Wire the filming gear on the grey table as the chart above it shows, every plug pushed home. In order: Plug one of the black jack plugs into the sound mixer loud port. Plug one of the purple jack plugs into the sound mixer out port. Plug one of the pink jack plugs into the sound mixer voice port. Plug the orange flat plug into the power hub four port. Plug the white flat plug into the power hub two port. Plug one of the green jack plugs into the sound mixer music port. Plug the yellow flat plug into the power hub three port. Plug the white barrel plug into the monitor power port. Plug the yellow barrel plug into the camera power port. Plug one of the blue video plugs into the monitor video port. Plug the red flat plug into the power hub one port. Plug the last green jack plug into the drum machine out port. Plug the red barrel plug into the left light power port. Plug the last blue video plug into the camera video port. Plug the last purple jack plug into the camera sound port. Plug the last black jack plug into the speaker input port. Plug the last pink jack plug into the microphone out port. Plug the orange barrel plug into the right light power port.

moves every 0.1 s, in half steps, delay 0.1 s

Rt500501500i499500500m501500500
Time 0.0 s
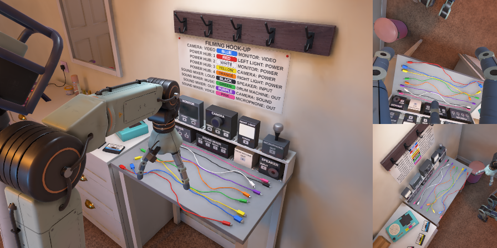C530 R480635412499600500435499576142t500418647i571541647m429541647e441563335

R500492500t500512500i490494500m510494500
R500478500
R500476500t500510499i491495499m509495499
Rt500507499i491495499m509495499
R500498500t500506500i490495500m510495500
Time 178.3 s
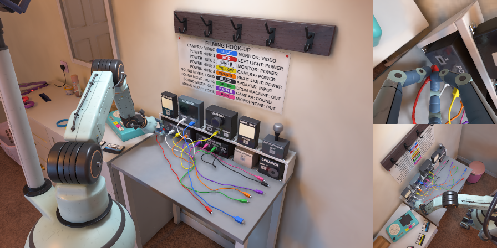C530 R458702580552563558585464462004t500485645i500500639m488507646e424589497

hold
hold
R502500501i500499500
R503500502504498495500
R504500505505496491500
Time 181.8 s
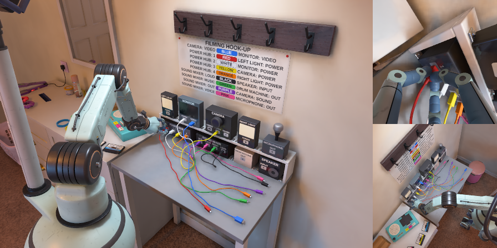C530 R461702584555556562583459463004t500485645i500500639m487507646e426594499

R505502506
R507502508
R508502509
R510502510
R511502511
R511502511
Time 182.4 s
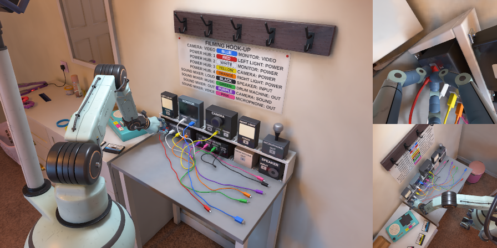C530 R461702584555556562583459464004t500485645i499499639m487506646e426594499

R510502513t499519489i495497497
hold
R502502501500500500500t500518491i491495494m525487483
hold
hold
R505502504
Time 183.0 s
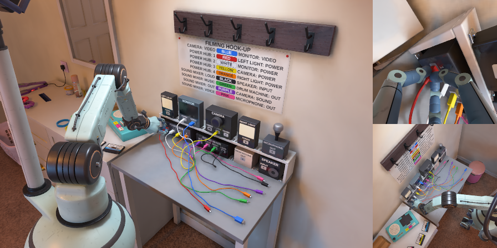C530 R461702584555557562584459464004t500485645i499500639m488507646e426594499

hold
Ri490494492m524484483
Rt500513494i493496495m517489489
R503502500501500498500t500504498i498499498m505497497
R501502498t500499500i501501500m499501500
Rt500497500i503502501m498502500
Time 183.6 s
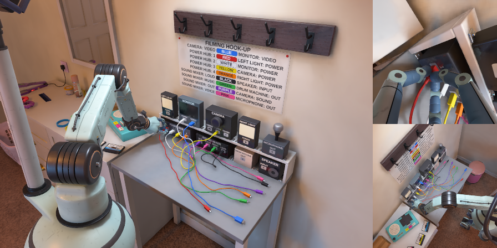C530 R461702584555556562583459463005t500484646i500500639m487508646e426594499

R501502498i503502501
hold
R498498496m499500500
R490488490
R485478481500502500500t500501499
